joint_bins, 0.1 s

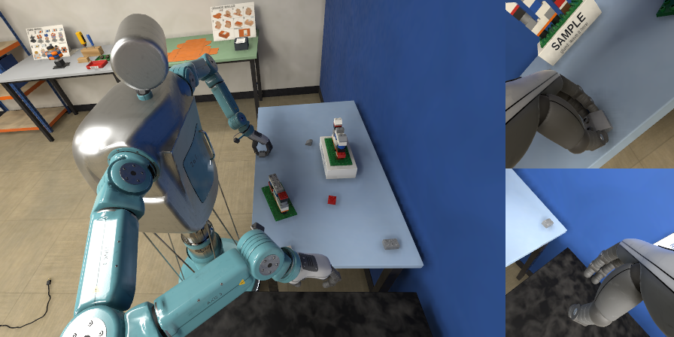R joints 48 79 -46 119 64 -60 32, 454 -360 290, 0 0 -100, 99 15 0, 47, tips 15 16 124, 21 78 125, 4 78 125. L joints 7 79 -66 110 -19 -29 101, 291 401 17, 0 0 -100, -100 3 0, 27, tips 15 -24 124, 21 -66 125, 4 -67 125. Torso joints 396. Base. Camera 402 -613 926, -12 70 -70, 99 6 -11

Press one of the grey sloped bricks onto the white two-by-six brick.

128 128 128 128 128 128 128 126 128 128 128 128 128 128 128 128 128 128 128 128 128 128 128 128 30 128 128 128 128 128 128 128 128 128 128 128 128 128
